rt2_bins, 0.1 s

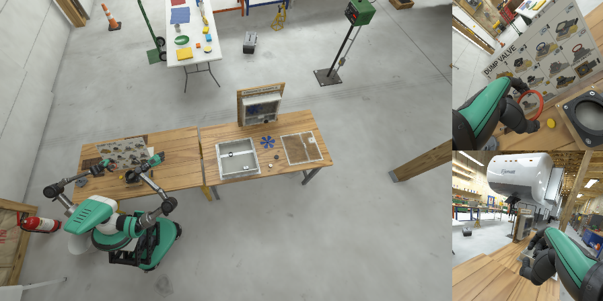R 598 -323 344, 67 -17 -72, 38 -76 53, 8, tips 18 31 106, 18 64 108, 6 44 74, -9 41 66, -21 39 60. L 512 143 210, 0 0 -100, -96 -27 0, 70, tips 15 -5 124, 23 -90 125, 6 -90 125, -10 -40 65, -22 -39 59. Base. Camera -25 -989 1757, 44 10 -89, 10 -99 -7

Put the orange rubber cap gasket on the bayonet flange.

0 128 128 128 128 128 128 233 128 128 128 128 128 128 128 128 128 128 128 128 128 128 128 125 114 123 128 127 127 74 128 128 128 128 128 128 128 128 128 128 128 128 128 128 128 128 128 128
